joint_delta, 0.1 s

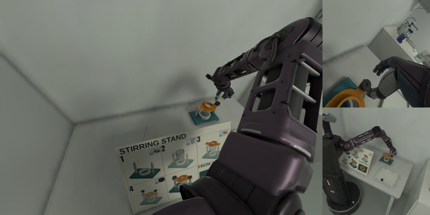R joints -35 128 -20 87 90 -48 115, 368 -601 159, 0 0 -100, -16 -99 0, 42, tips 13 12 104, 20 67 106, 5 66 105, -8 34 55, -18 33 50. Torso joints 618. Base. Head -30 46. Camera 121 -43 591, 60 -35 -72, -50 -87 0

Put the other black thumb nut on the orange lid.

R582479408539398628407503t500498500i500501500m500501500r500500499l500500500 B500500500
